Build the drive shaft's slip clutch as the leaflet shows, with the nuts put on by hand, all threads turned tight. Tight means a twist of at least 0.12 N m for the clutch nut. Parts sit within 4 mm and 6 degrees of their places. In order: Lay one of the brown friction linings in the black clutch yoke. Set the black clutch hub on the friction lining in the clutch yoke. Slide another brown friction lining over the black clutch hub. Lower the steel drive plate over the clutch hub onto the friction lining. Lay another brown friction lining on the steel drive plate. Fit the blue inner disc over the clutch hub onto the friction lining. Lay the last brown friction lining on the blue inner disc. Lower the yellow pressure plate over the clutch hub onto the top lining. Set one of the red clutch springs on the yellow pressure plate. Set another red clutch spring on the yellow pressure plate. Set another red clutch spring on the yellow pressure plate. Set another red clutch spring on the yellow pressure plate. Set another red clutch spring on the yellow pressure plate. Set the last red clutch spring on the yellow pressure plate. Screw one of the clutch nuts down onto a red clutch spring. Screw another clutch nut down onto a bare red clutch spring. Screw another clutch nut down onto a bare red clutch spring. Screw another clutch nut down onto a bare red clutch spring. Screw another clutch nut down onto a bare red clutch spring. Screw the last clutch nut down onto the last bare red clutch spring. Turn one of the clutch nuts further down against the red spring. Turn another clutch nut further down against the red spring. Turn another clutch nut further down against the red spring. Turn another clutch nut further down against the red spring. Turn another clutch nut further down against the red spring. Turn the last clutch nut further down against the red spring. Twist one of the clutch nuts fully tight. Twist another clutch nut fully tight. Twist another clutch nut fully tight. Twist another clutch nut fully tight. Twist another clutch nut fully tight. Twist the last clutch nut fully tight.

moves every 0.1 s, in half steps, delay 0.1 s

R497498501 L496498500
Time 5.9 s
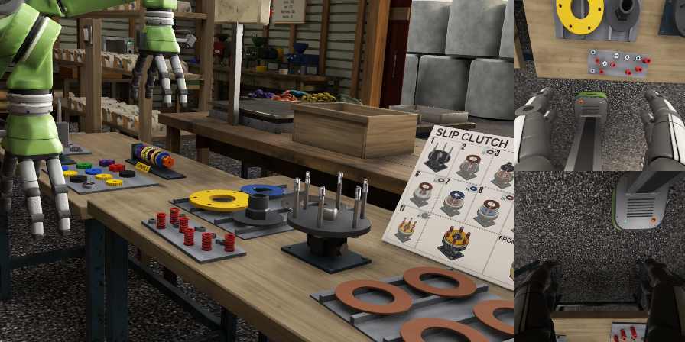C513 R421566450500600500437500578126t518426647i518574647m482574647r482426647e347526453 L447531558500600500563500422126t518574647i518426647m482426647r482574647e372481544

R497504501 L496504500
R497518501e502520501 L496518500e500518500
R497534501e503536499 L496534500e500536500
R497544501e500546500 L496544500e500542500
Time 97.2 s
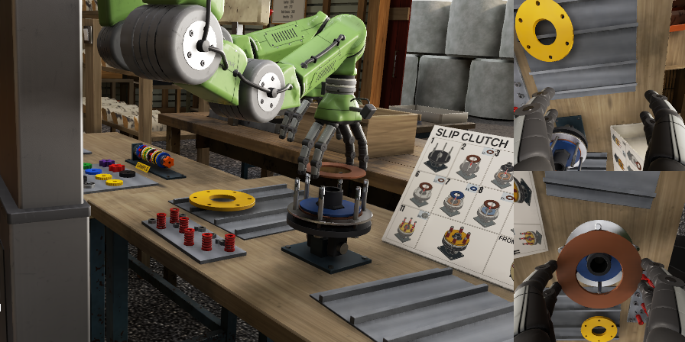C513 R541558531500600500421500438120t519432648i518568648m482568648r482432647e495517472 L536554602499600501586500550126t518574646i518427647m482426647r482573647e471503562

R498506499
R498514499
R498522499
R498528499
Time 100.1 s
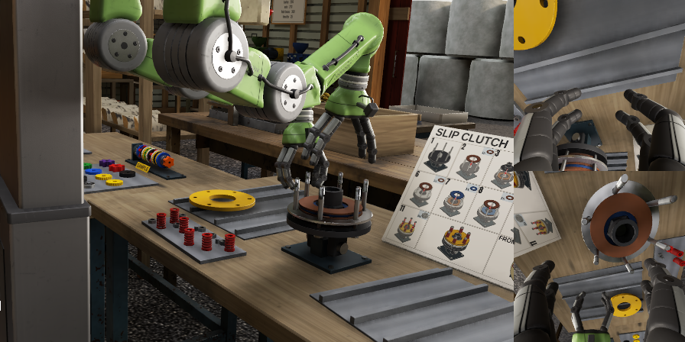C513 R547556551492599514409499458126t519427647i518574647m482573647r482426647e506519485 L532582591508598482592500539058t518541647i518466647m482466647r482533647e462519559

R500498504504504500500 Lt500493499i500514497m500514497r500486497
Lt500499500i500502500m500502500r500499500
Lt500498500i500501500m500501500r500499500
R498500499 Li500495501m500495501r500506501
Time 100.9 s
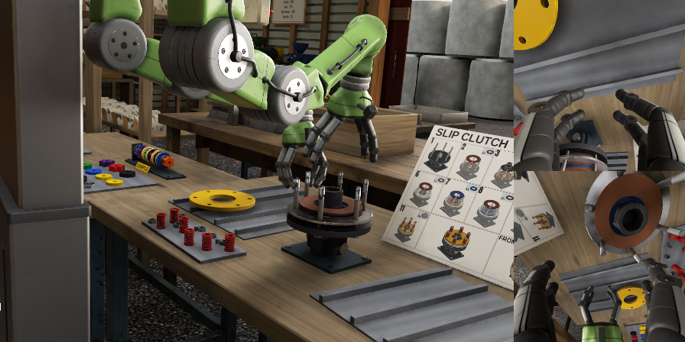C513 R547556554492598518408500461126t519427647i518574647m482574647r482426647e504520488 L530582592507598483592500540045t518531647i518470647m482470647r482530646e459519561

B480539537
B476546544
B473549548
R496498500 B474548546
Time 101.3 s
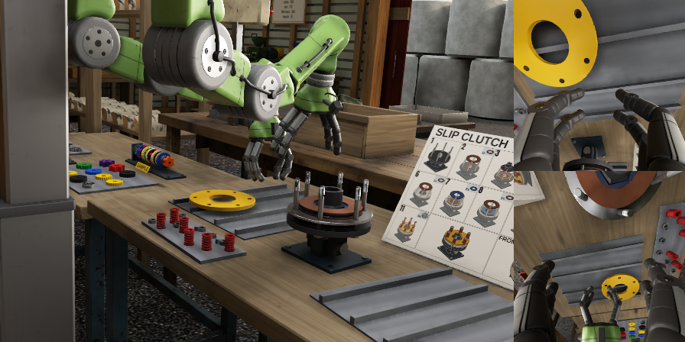C513 R521556577490598516413500450126t519427647i518574647m482574647r482426647e485520507 L500582612510598483587500550045t518531647i518470647m482470647r482530646e431519573

B478541540
B484531529
B491517517
hold
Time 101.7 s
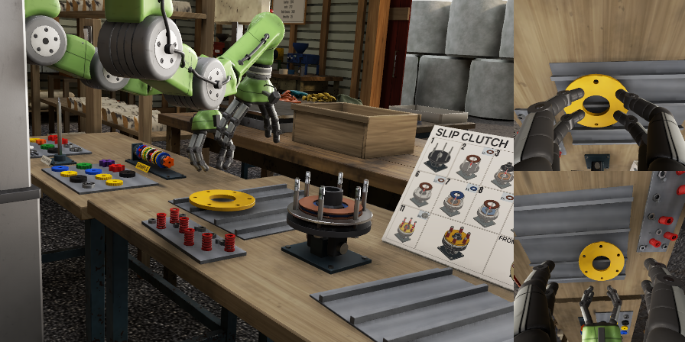C513 R493556595489598515419500441126t519427647i518574647m482574647r482426647e470520519 L469582628512598484581499559045t518531647i518470647m482470647r482530646e410518581

hold
hold
hold
hold
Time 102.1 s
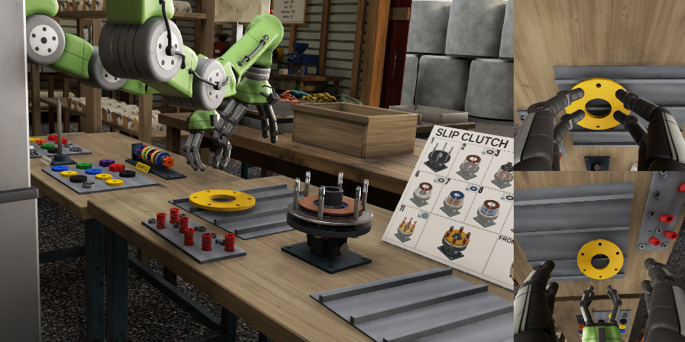C513 R496556594488598515419499441126t519427647i518574647m482574647r482426647e470520519 L471582627511598485581500559045t518531647i518470647m482470647r482530646e410518581

hold
hold
hold
hold
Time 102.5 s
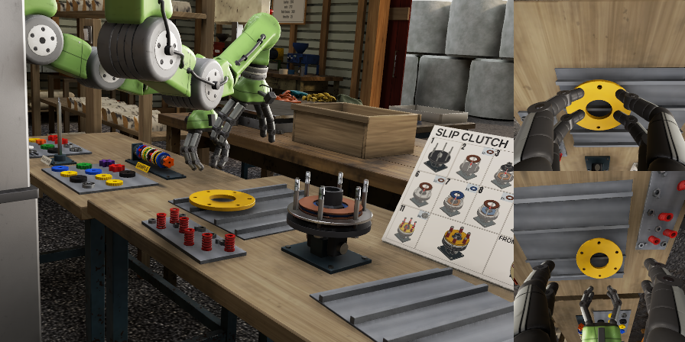C513 R493556595489598515419500441126t519427647i518574647m482574647r482426647e470520519 L469582628512598485580500559045t518531647i518470647m482470647r482530646e409519581

hold
R500520496t500505500i500495500m500495500r500505500 L500504496
R498540496t500510500i500490500m500489500r500511500 L498508496
R497548498t500511499i500489499m500489499r500511499 L498510496
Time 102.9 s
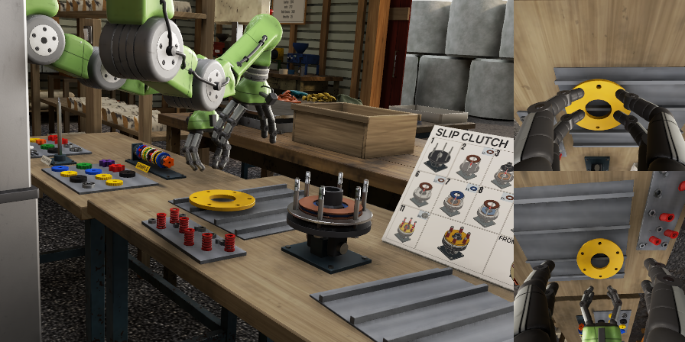C513 R494559594488598515419499441125t519429647i518571647m482571647r482429647e469522518 L470583627511598485581500559045t518531647i518470647m482470647r482530646e410519580

R498550499t500509499i500490499m500490499r500510499 L499508497
R499552497t500506499i500490499m500489499r500510499 L502508497
R500552496t500506500i500488500m500488500r500512500 L502510497
R500552496t500505500i500488500m500487500r500513500 L500510496
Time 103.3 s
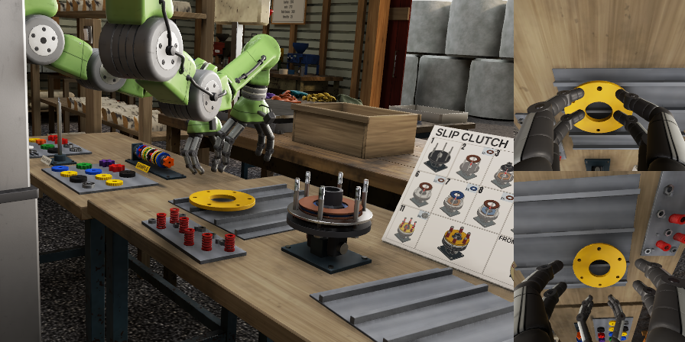C513 R494570595488598515419499441100t519441646i518557646m482557646r482443646e469526517 L470585627512598485581500559045t518531647i518470647m482470647r482530646e410520580

R500552496t500506500i500487500m500487500r500513500 L500510496
R499552497t500507500i500488500m500487500r500512500 L499510497
R499550497t500508500i500488500m500487500r500512500 L498510499
R499550497t500509500i500488500m500488500r500512500 L498510499
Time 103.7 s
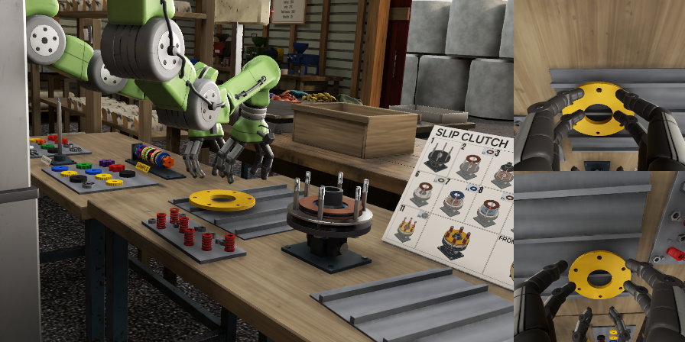C513 R494582594488598515419499441077t519449647i518542646m482541646r482458646e468530515 L470588627512598485581500559045t518531647i518470647m482470647r482530646e410521580

R499544497t500509500i500490500m500495500r500506500 L499508497
R499524497t500510500i500495500m500495500r500505500 L499504497
R499506497t500511500i500496500m500497500r500504500
Rt500501500i500498500m500498500r500502500
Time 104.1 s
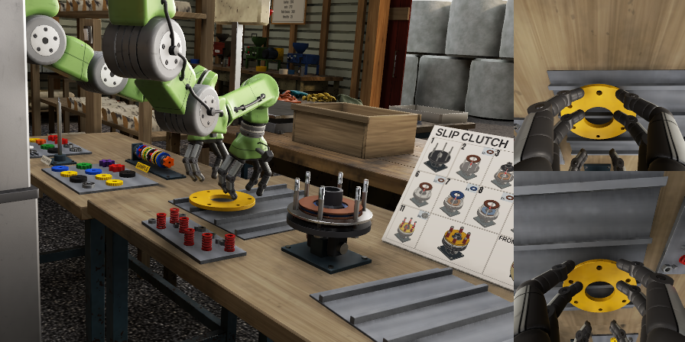C513 R494590594488598515419500441056t519460647i518532647m482533646r482467646e468531515 L470590627511598485581500559045t518531647i518470647m482470647r482530646e410521580

Rt500508499i500484497m500485497r500516497
Rt500503500i500499500m500499500r500501500
Rt500505500 Lm500482501r500519501
Rt500502500 Lm500480501
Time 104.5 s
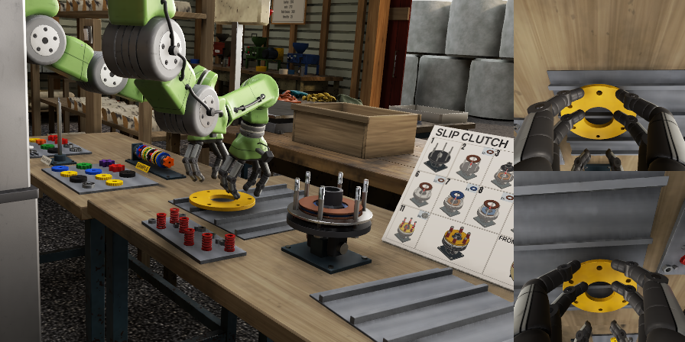C513 R494590594489598515419500441041t519467646i518525646m482526645r482474646e468531515 L470590627512598485581500559045t518531647i518470647m482470647r482531647e410521580

Lm500480500r500520500
Lm500480498r500520498
Ri500501500 Lm500480497r500520497
Lm500480496r500520496
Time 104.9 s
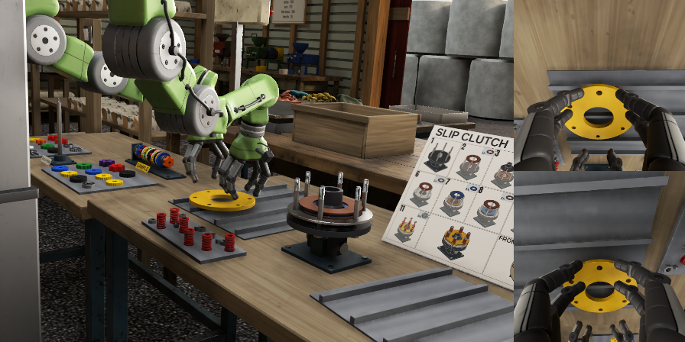C513 R494590594489598515419500441045t519469646i518530647m482530646r482470646e468531515 L470590627512598485581500559045t518531647i518470647m482444647r482556647e410521580

Lm500481494r500519494
Lm500482493r500518493
Lm500485494r500514494
Lm500489496r500510496
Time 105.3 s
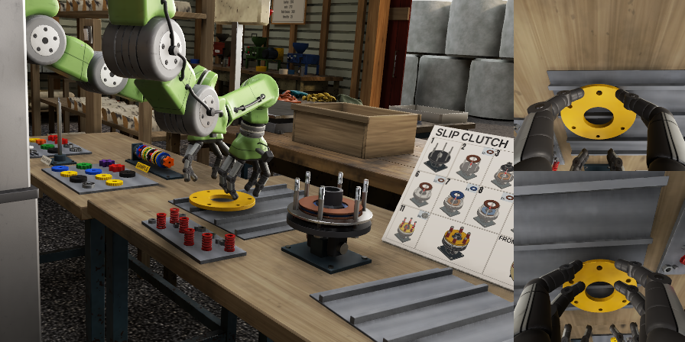C513 R494590594489598515419500441045t519469646i518530647m482530646r482470646e468531515 L470590627512598485581500559045t518530647i518470647m482421641r482579641e410521580

Lm500492497r500507498
Lm500493497r500506498
Lm500493497r500506498
Rm500519500r500481500 Lm500494497r500506497
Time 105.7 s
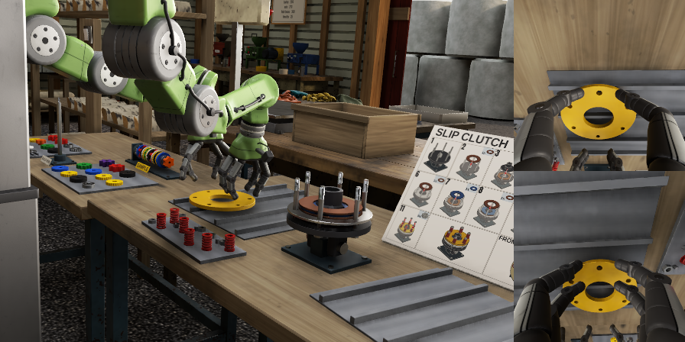C513 R494590594489598515419500441045t519469646i518530647m482530646r482470646e468531515 L470590627512598485581500559044t518530647i518470647m482410637r482589637e410521580

Rm500519501r500481501 Lm500494497r500506497
Rm500520500r500480500 Lm500494497r500506497
Rm500520498r500480498 Lm500494497r500506497
Rm500520497r500480497 Lm500494496r500506496
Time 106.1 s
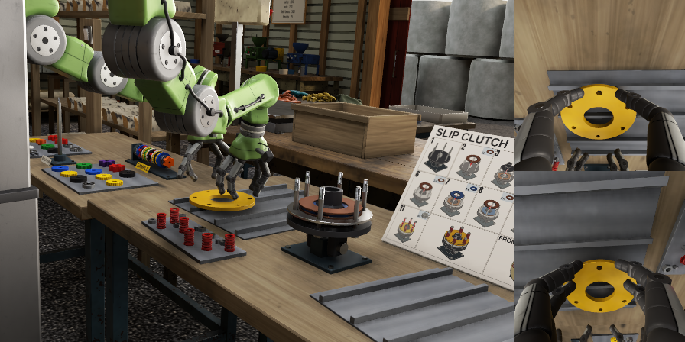C513 R494590594489598515419500441045t519469646i518530647m482550647r482450647e468531515 L470590627512598485581500559045t518530647i518470647m482402633r482597633e410521580

Rm500520495r500480495 Lm500496496r500506495
Rm500519494r500481494
Rm500516494r500483494 Lm500498498
Rm500512496r500488496 Lm500496496r500501499
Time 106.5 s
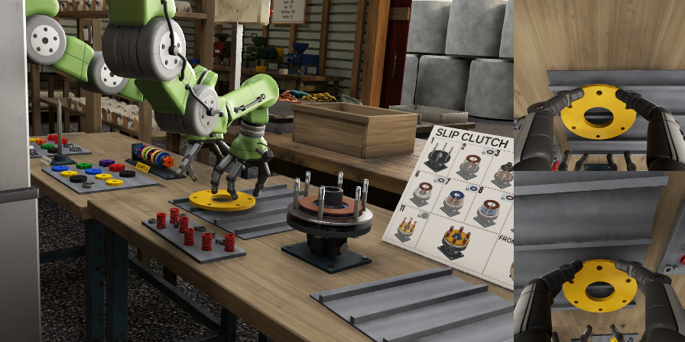C513 R494590594489598515419500441045t519469646i518530647m482573642r482426642e468531515 L470590627512598485581500559045t518530647i518470647m482400631r482603628e410521580

Rm500508497r500491497
Rm500506498r500493497
Rm500506498r500493497
Rm500505499r500494498
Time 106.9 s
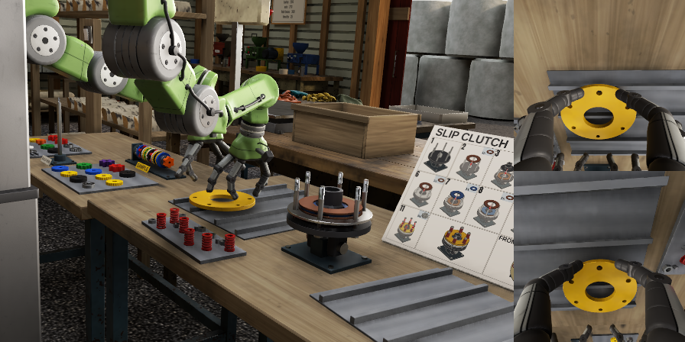C513 R494590594489598515419500441045t519469646i518530647m482584638r482415638e468531515 L470590627512598485581500559045t518530647i518470647m482399630r482603628e410521580

R498506499m500505498r500495498 L499506497
R497520501m500505498r500495498 L499520497
R496532502m500506497r500495497 L498530499
R495536504r500495497 L500534500
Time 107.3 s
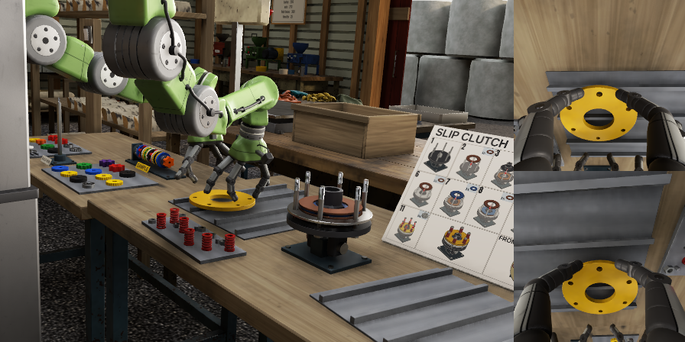C513 R494593594488598515419500441045t519469646i518530647m482591636r482408635e468532515 L470593627511598484581500559045t518530647i518470647m482399630r482603628e410522581

R494534503m500505497r500495497 L498536499502500501500
R495532501m500505497r500496498 L498534499
R494524503m500505497r500496498 L500524496
R492510507m500504498r500496498 L504510489500502500500
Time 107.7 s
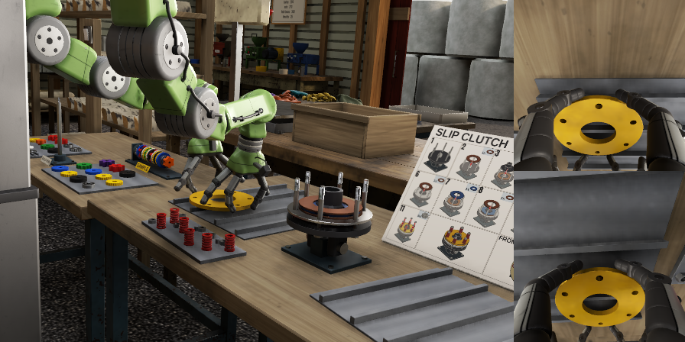C513 R493601596488598515419499441045t519469646i518530647m482597633r482402632e468533516 L470600627511598485581500559045t518530647i518470647m482399630r482603628e411524581

R491498511m500504497r500496497 L507500483
R490498510m500504497r500497497 L509496484
R490498510 L510498483
R488498514 L512498479
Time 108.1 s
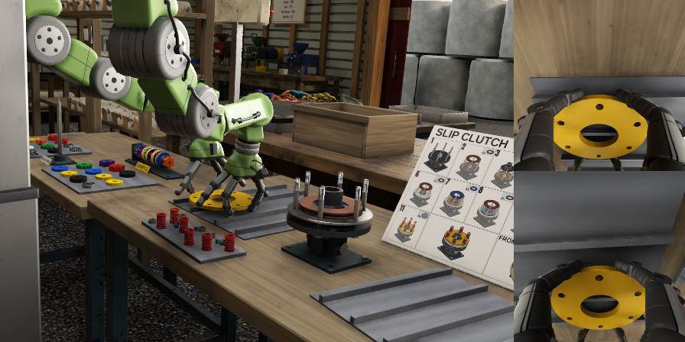C513 R491601598489598515419500441046t519469646i518531646m482602629r482398629e468532518 L471601626510598486581500559045t519530647i518469647m482399630r482603628e411524580

R488496514t499501500 L513498477
hold
R488494514503500502500
hold
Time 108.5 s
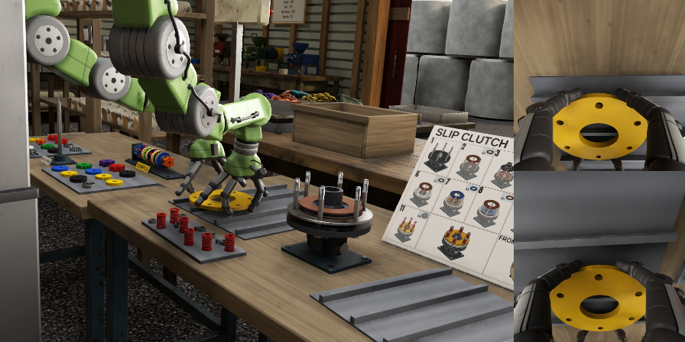C513 R491602598490598514420500441047t520468646i518531646m482603628r482397628e468532518 L471601625510599487581500558046t520530646i518468647m482399630r482603628e411524580

hold
R489476512 L512478479
R490454510 L513456477
R497428505 L519434471
